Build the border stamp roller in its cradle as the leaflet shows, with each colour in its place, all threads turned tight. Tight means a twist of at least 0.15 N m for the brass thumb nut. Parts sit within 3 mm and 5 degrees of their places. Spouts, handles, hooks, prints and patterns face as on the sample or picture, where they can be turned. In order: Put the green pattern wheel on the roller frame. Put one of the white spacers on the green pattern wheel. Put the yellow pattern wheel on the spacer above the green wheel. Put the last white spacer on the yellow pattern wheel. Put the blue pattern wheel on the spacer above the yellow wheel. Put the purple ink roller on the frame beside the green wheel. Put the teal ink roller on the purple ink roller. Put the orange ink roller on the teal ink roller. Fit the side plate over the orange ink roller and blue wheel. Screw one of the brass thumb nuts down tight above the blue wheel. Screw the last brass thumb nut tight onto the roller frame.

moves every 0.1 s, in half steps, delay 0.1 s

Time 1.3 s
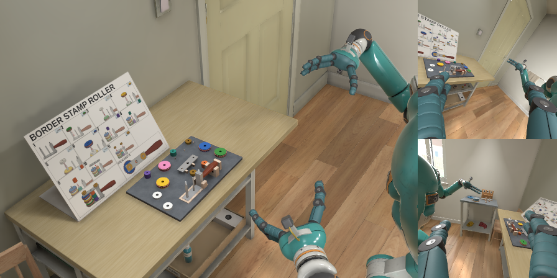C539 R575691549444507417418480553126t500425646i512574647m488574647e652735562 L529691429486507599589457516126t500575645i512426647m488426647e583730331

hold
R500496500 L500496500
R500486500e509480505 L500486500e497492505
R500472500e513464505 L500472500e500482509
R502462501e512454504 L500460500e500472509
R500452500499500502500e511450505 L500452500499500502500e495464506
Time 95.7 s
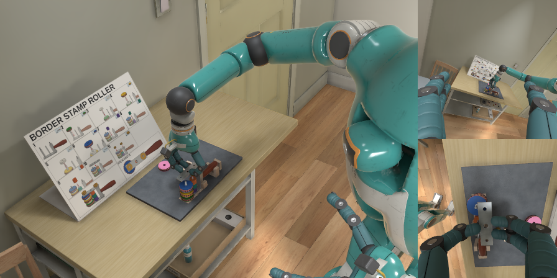C539 R472732503500600500419500558015t500481630i512513631m488513631e525668556 L529652373431507572563457565126t500575645i512426647m488426647e629694330

R514500489t500507496
R513500491
R507502495
hold
R500506500
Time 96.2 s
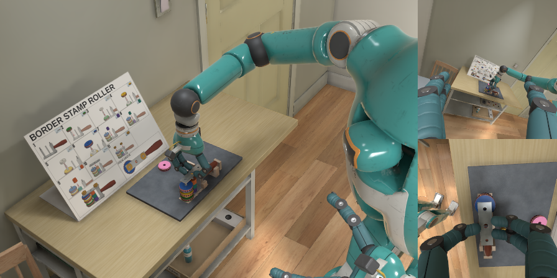C539 R475732500500600500419500558015t500481630i512514631m488514631e525668556 L529652373431507572563457565126t500575645i512426647m488426647e629694330

R500508500
R502510501
R500512500
R500514500
R500514500
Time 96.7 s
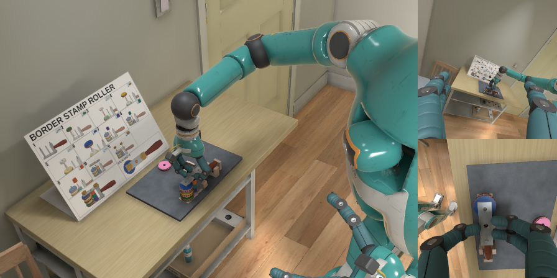C539 R475735501500600500419500558015t500481630i512514631m488514631e525669555 L529652373431507572563457565126t500575645i512426647m488426647e629694330

R500508500
hold
R500502500
hold
Rt500505497i500496498m500496498
Rt500502499i500499499m500499499
Rt500499500i500501500m500501500
Rt500498500i500502500m500502500
Rt500496500i500504500m500504500
Rt500495500i500505500m500505500
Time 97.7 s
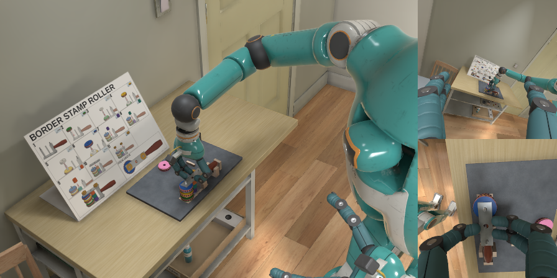C539 R475736500500600500419500558017t500480630i512515631m488515631e526670555 L529653373431507572563457565126t500575645i512426647m488426647e629694330

Rt500495500i500508500m500508500
Rt500497500
Rt500499500
hold
hold
hold
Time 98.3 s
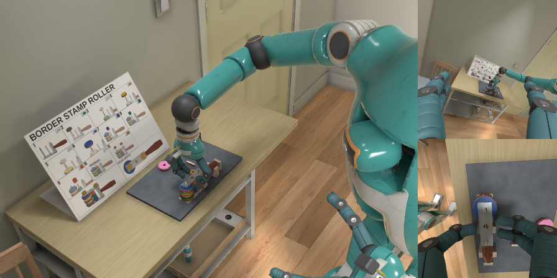C539 R475736500500600500419500558031t500475630i512523631m488523631e526670555 L529652373431507572563457565126t500575645i512426647m488426647e629694330

R500498500
R500486500
R501474503500498500500
R501470512500482500500
R501474521500466500500
R499486524502452501500
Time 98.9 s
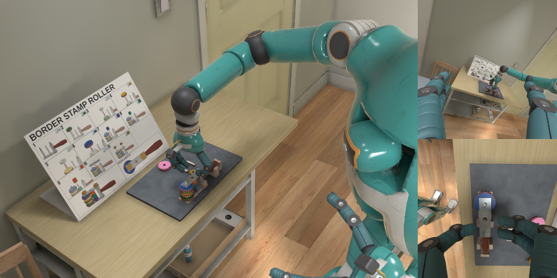C539 R475731502500600500414500551031t500475630i512523631m488523631e526667557 L529652373431507572563457565126t500575645i512426647m488426647e629694330

R500496522502440501500
R500502522500436500500
R500504522500436500500
R500506522500436500500
R500506522500436500500
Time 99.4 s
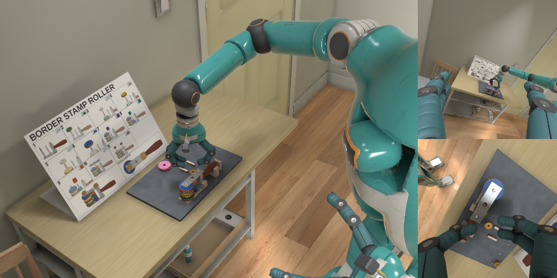C539 R475730509500600500400500496031t500475630i512523631m488523631e527661561 L529652373431507572563457565126t500575645i512426647m488426647e629694330

R500506522502436501500
R501508521502436501500
R501510521500438500500
R502514519500440500500
R501528521502450501500
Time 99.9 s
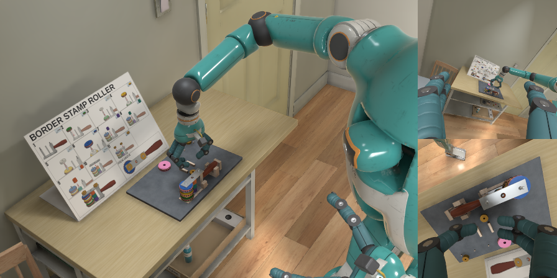C539 R475733514500600500420500440031t500475630i512523631m488523631e529656563 L529652373431507572563457565126t500575645i512426647m488426647e629694330

R500540522502468501500
R500540513500484500500
R499534506
R499520502
hold
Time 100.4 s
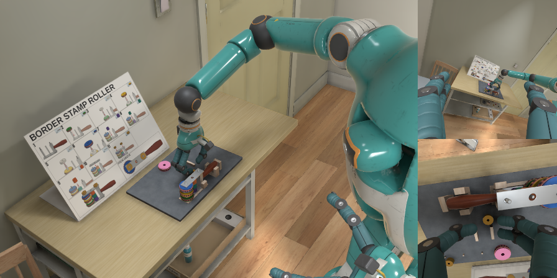C539 R475742518500600500435500424031t500475630i512523631m488523631e530659563 L529652373431507572563457565126t500575645i512426647m488426647e629694330

hold
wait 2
R500510500t500504499i500498499m500499499
R501520498t500507498i500496499m500496499
R499526497t500504499i500498499m500498499
R498528499t500505498i500496498m500496498
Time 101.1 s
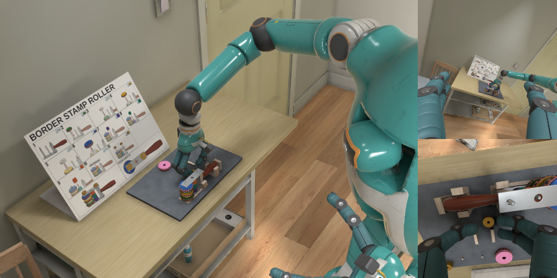C539 R476744518500600500435500424027t500478629i512522631m488522630e530661563 L529652373431507572563457565126t500575645i512426647m488426647e629694330

R500522500t500507497i500494497m500494497
R500514500
R499508502t500496502i500502502m500501502
Rt500492504m500504503
Rt500491504i500505503
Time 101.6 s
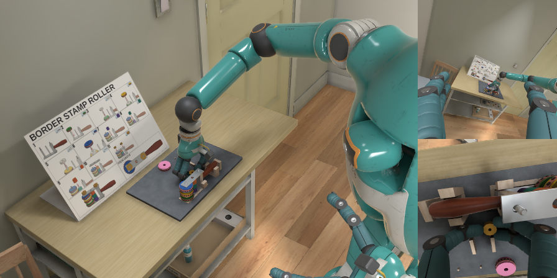C539 R475749518500600500435500424014t500485626i512516628m488517628e530664562 L529652373431507572563457565126t500575645i512426647m488426647e629694330

hold
R502502501t500503501i500497501m500497501
Rt500506501i500496501m500496501
R502500501m500495500
Ri500495500m500495500
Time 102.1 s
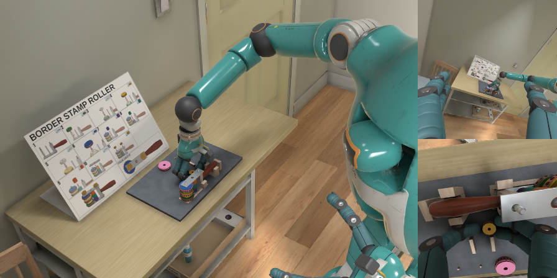C539 R475749518500600500435500424020t500481629i512518631m488518631e530664562 L529653373431507572563457565126t500575645i512426647m488426647e629694330

Rt500503500i500495500m500495500
Rt500498500i500495500m500500499
Rt500499499i500499499m500499499
Rt500502498i500499498m500497498
Rt500505497i500498498m500496498
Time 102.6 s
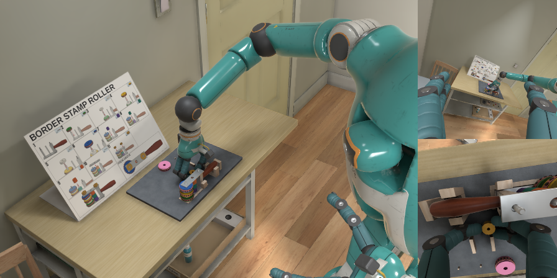C539 R475749518500600500435500424014t500483630i512514631m488515631e530664562 L529653373431507572563457565126t500575645i512426647m488426647e629694330

Rt500503499i500499499m500497499
R500498500t500503499i500498499m500497499
R500490500m500496499
R500474500i500497499
R500452500
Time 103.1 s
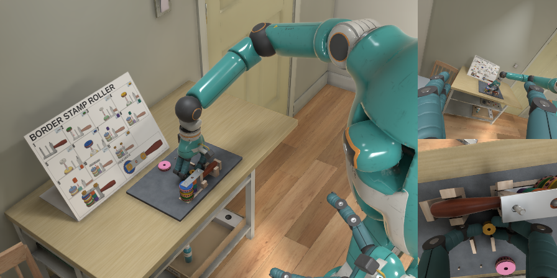C539 R475748518500600500435500424013t500485629i512514630m488515631e530664562 L529652373431507572563457565126t500575645i512426647m488426647e629694330

R501434498498498499500
R500430491498482499500i500497499
R499440479500462500500t500503498
R499462475500438500500t500504498m500496498
R499482475500416500500i500497499
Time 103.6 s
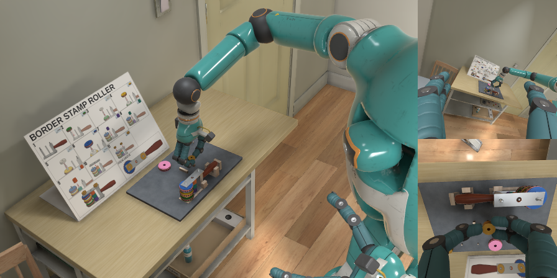C539 R475732516500600500446500416012t500485629i512514630m488514631e529654564 L529652373431507572563457565126t500575645i512426647m488426647e629694330

R499494475502406501500
R497496474502406501500i500496498
R497498474500406500500m500495498
R500498473500404500500
R500500473500406500500
